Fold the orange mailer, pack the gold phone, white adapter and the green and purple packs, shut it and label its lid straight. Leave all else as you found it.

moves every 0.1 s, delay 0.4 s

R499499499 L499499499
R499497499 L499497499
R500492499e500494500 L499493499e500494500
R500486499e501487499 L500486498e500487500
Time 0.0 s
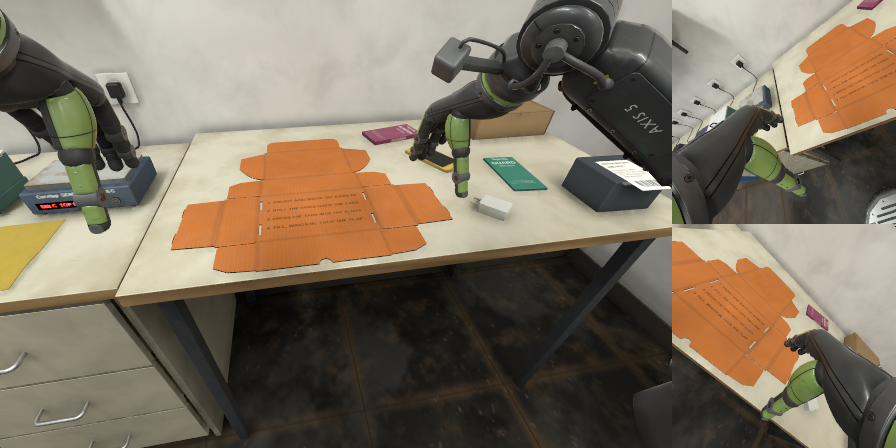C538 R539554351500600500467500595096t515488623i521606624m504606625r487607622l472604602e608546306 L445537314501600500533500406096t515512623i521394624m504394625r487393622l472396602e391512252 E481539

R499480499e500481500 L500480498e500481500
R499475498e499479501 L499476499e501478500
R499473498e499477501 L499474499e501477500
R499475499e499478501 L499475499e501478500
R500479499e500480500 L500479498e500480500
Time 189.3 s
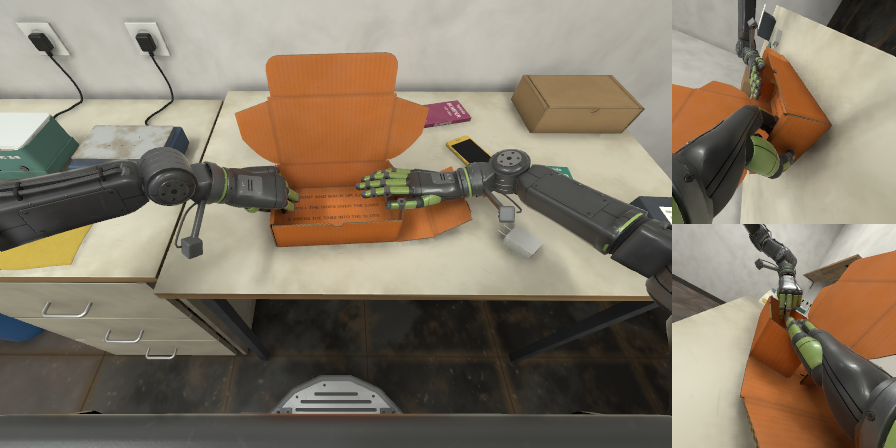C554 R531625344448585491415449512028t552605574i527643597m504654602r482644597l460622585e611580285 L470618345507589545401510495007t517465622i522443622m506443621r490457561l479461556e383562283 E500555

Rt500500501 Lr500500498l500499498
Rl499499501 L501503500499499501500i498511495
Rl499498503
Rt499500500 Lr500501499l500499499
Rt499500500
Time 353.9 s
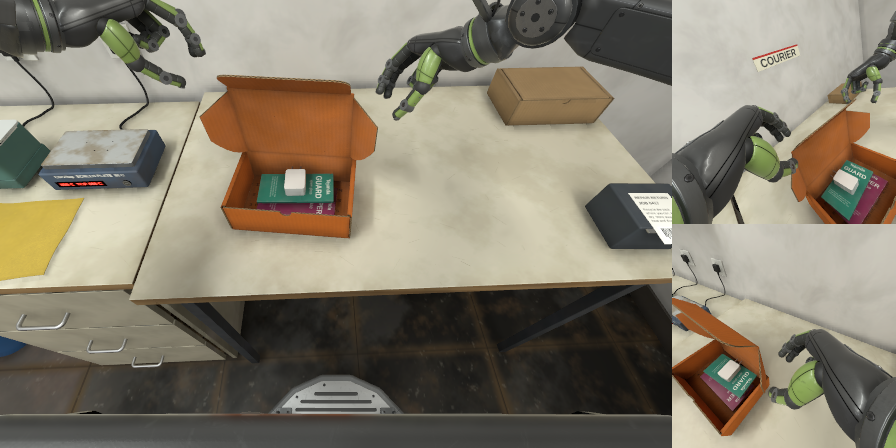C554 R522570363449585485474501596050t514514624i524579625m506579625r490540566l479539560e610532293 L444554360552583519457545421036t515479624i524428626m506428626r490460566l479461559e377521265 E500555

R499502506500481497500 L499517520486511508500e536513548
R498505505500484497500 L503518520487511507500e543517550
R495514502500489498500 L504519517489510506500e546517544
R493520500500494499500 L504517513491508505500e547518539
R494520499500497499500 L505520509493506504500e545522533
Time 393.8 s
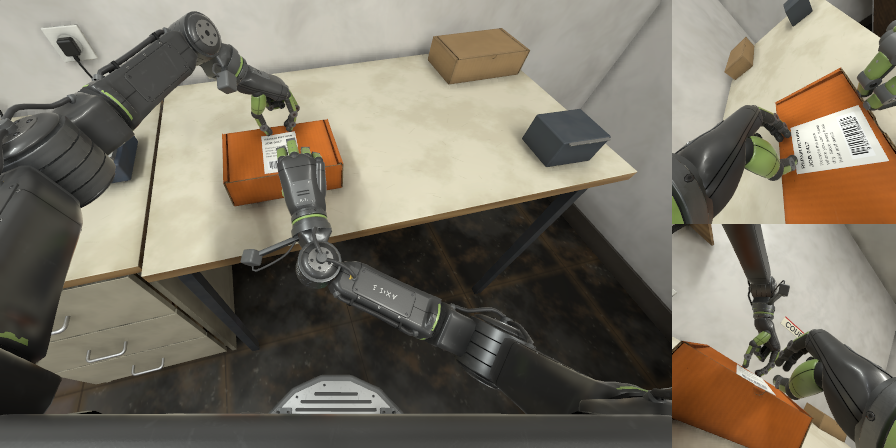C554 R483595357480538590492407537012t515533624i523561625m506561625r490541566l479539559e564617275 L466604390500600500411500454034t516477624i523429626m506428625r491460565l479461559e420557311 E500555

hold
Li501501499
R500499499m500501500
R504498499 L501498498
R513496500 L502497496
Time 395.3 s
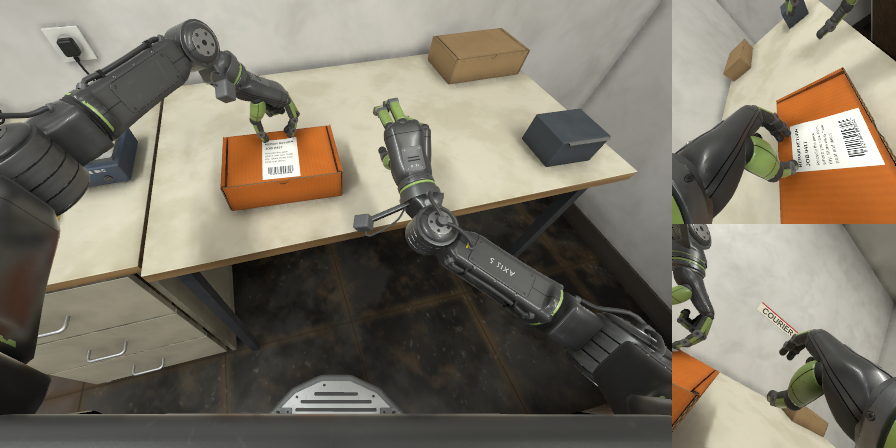C554 R523588368480537591492407536060t515509624i524584625m506584625r490541566l479539559e596607272 L466604386500600501411500454038t514481625i524428626m506429625r491460566l479461560e414559309 E500555

L504487479
L505496476t500501501
L504504479
L503510488t500501500
L501512496i500502500m500501500
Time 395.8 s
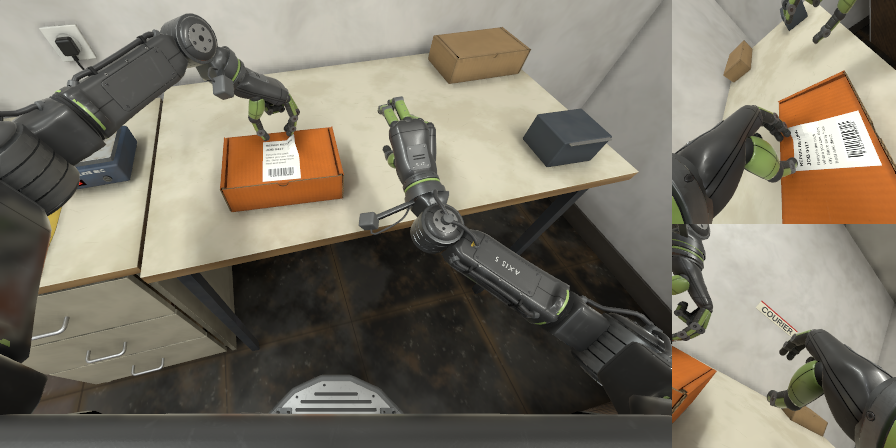C555 R524588368480538590492407537060t515509624i524584625m506584625r490541566l479539559e598606271 L467602382500600500411500454035t515478624i524427625m506427625r491460566l479461560e412558307 E500555

L500511500
L499508499
L499508499
L499506499
L499499499t500498501m500499501
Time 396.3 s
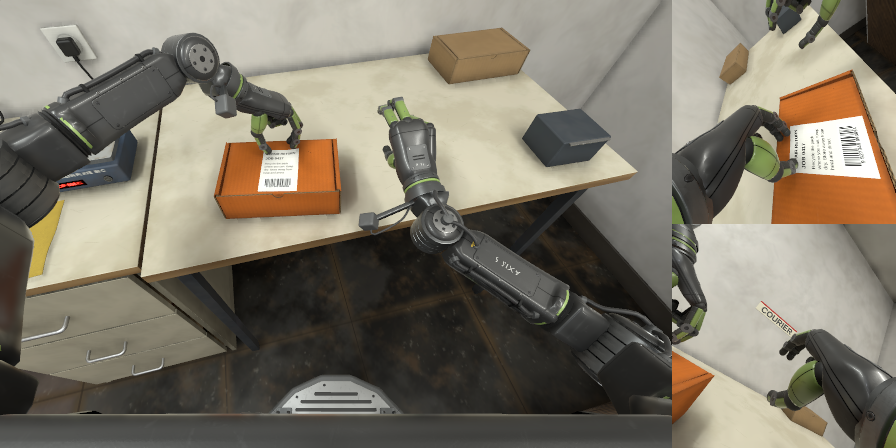C554 R524588368480538590492407537060t515509624i524584625m506584625r490541566l479539559e598606271 L469605376500600501411501454037t515479624i524427625m506428625r491460566l479461560e406560305 E500555

L499492496e497492500
L501488488e491491496
L503488480
L505496476t500501500
L505504480i500501500
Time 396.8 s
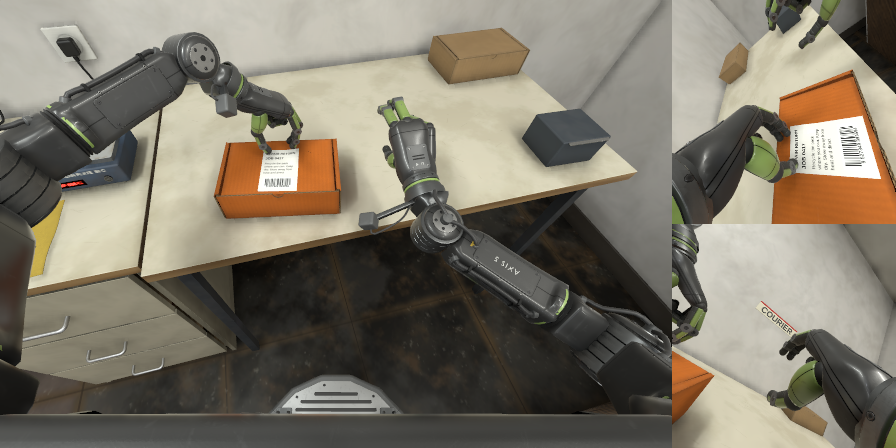C554 R524588368480538590492407537060t515509624i524584625m506584625r490541566l479539559e597606271 L469604376500600501411500454036t515479624i524428625m506428625r491460566l479461560e407560305 E500555

L503510489
L501512496
L500510499
L499509499i500502500
L499510499t500499499
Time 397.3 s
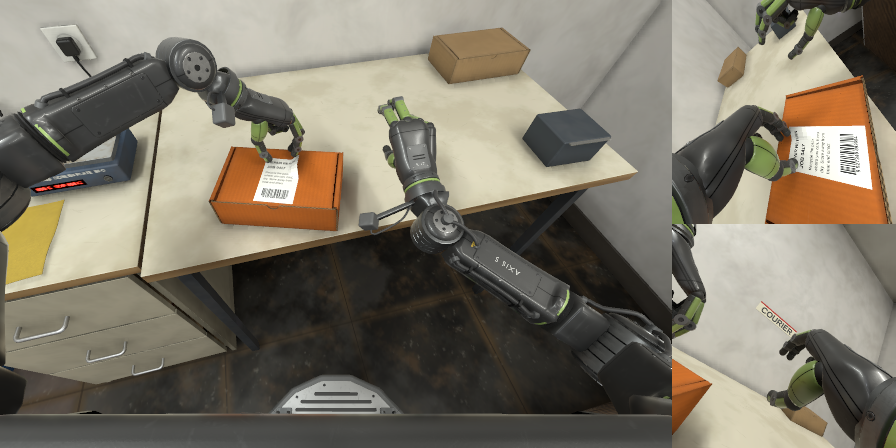C554 R524588368480537591492407537060t515509624i524584625m506584625r490541566l479539559e598606271 L471603367500600501411500454037t515479625i524427625m506427626r491460566l479461560e401558301 E500555

hold
hold
Lt500497500m500499500
R500499500
hold
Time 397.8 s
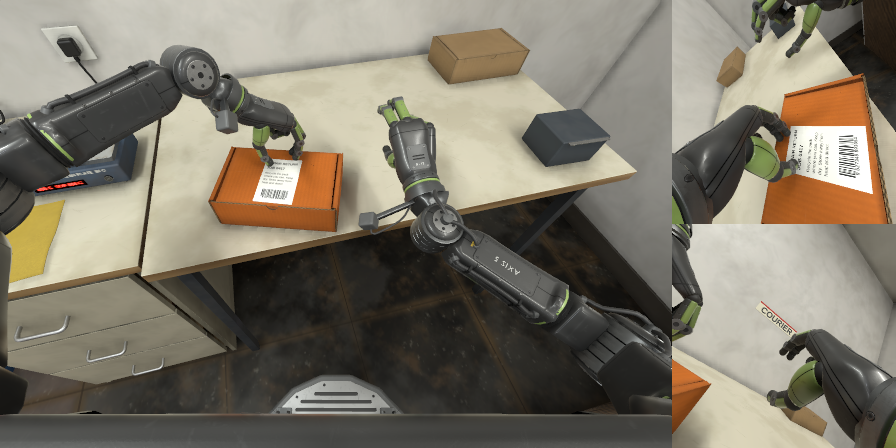C554 R524588368480537591492407537060t515509624i524584625m506584625r490541566l479539559e597606272 L471605368500600501411501454038t515480624i524427626m506428625r491460566l479461560e401559302 E500555

Lt500496500i500502500
hold
R500499499
Lt500496500
R500499499 Lt500495500m500499501
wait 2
R488502494496500499500t500503500i500498500m500498500 Lt500495500i500503499m499499501
R476504488493500498500t500506500i500495500m500495500
R470504485492500498500 Lt500494500
R472505486491500498500t500505500i500495500m500495500e484502512
R472504486491500498500t500504500i500495500m500495500e484501513
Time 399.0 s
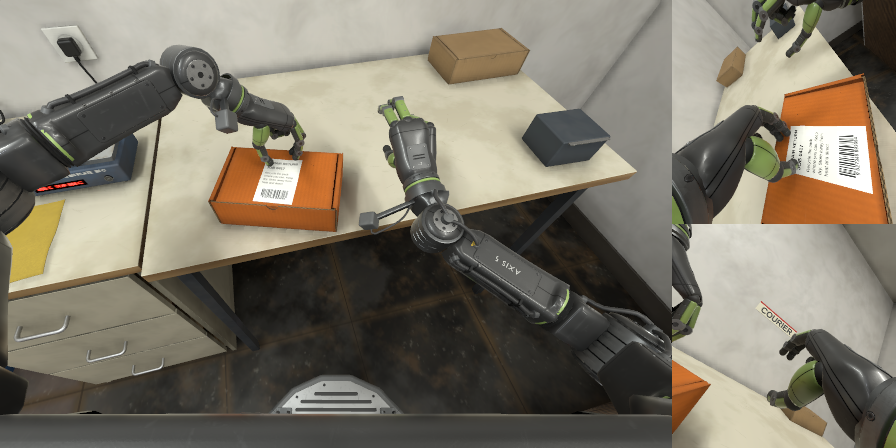C554 R524588368480537591492407537060t515509624i524584625m506584625r490541566l479539559e598606272 L471605368500600501411501454038t515480625i524427626m506428625r491460566l479461560e401559302 E500555

R472504486491500498500t500504500i500495500m500495500 Lt500494499
R472505486491499498500t500504500i500495500m500495500 Lm500499501
R472505488492499498500t500504500i500495500m500495500
R473504490494500498500t500504500i500495500m500495500
R474504493496500499500t500504500i500495500m500495500 Lt500493499
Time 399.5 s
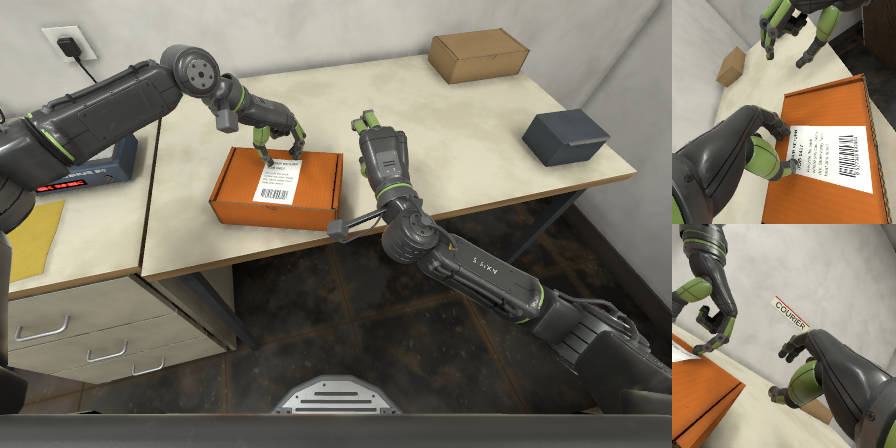C554 R509591360482552583489415551045t515516624i523576625m506577625r490541566l479539559e587609278 L471605368500600501411500454037t515480625i524427625m506428625r491460566l479461560e401559302 E500555

R476504497497500500500t500504500i500495500m500495500e478502508 Li499504500m501498501
R477503500t500504500i500495500m500495500
R477503501t500504500i500495500m500495500
R477503501t500504500i500495500m500495500
R478504502t500505500i500495500m500495500 Lt499493499
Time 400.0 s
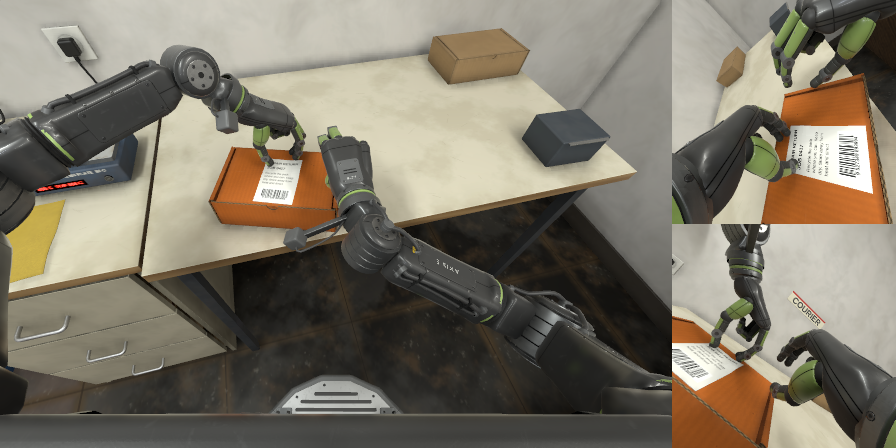C554 R496594355483562577486421560033t515521624i523569625m506570625r490541566l479539559e577611281 L471605368500600501411501454037t515479625i524427625m506428625r491460566l479461560e401559302 E500555

R479504502t500505500i500494500m500495500 Li501501499m500499500
R482506502t500505500i500494500m500495500
R486508503t500505500i500494500m500495500e489499503 Lt499495499
R491511503t500505500i500494500m500495500 Li501501500m499500501
R496511503500500499500t500505500i500494500m500495500
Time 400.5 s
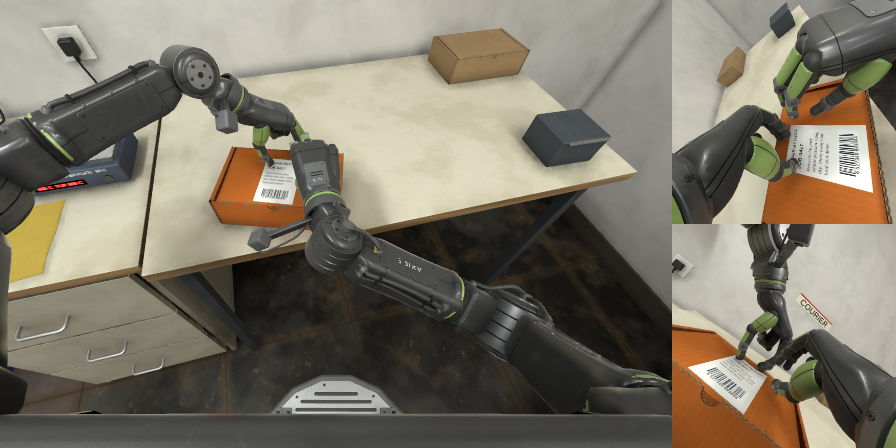C554 R482596356483563576486422561018t515528624i524561626m506561625r490541566l479539559e563612284 L471605368500600501411501454035t516478624i523429625m507427625r491460566l479461560e401559302 E500555

R499508501t500505500m500495500 Lt498496499m499501501
Rt500504500m500496500
Rt500502501 Lt498496499
Rt500502501 Li501500501
Rt500501500i499498499m500498499 Lt499498500
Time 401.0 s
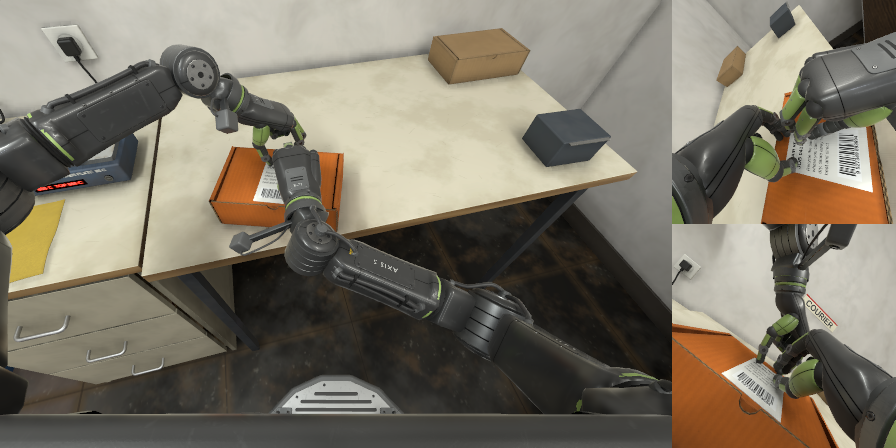C554 R476601357483563576486422561000t515538624i524552626m506554625r490541566l479539559e559613284 L471605368500600501411501454035t516477624i523429625m507427625r491460566l479461560e402559302 E500555

R501502500t501510496i498493497m500494497r500500498l500500499 Li501499501m499500502
R501504500t502520491i497488495m499489494r500500497l500500497 Lt499500501
R501505500t504532482i495483491m498484490 Li501498500
R501505501t503523489i496486494m499488493r500500497l501500497 Lt500501501i502497500m500499501
R501506501t501513494i497492496m499493496r500500497l501501498
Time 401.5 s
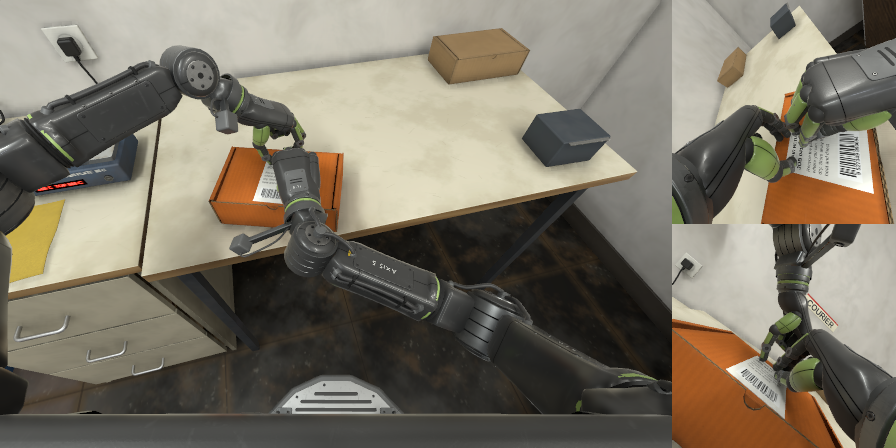C554 R476602357483563576486422561000t516542625i524551626m506551626r490541566l479539559e559613284 L471605368501600502411502454032t514476623i523430625m506428625r491460566l479461560e401559302 E500555

R501499500t501506498i497492498m500495498l501501498 L501499500500500500500t500502501
R501499500t501500500i498493498m501497499r500500497l500500498 Lt500503500
Ri498496498m502499499r500501499 L501500500i500501499
Rt500502499i497495498m500498498l500500501 Lt501502500i499501500m500499500
Rt500503499m500497498r499501501
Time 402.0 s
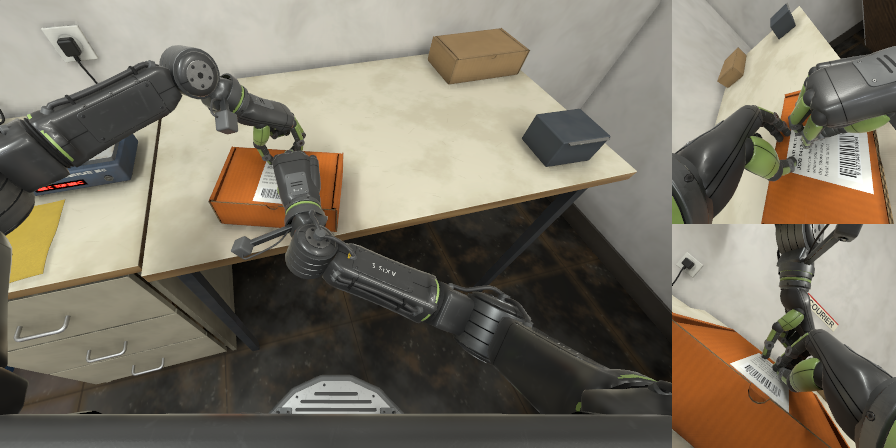C554 R476604357483563576486422561000t515548622i524551626m504548624r490540562l479540556e559613283 L471605368501600502411501454033t514476624i524427626m506428625r491460566l479461560e401559302 E500555

Rt500504498i498493497
Rt500505498i498492497m500495498 Lm500499500
R501505499m500496498r500500499l500500499
R501511499t500497501i499497499m499500500r500501497l500500498
R501513499t500496501m499500500r500500498
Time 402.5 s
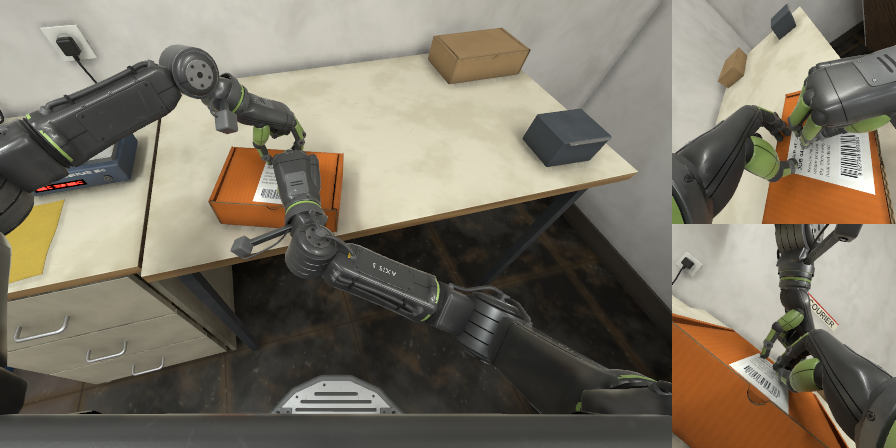C554 R476603357483563576486422561000t516547622i524552626m506549624r490541561l479540555e559613283 L471604368501600502411502454036t515478624i524428626m506428626r491460566l479461560e401559301 E500555

Rt500498501i498492498m499496499r500500501l501500500
Rt500497501l501500502 Lm500501500
Ri497490497m501494498r500500503
Rl500499502
hold
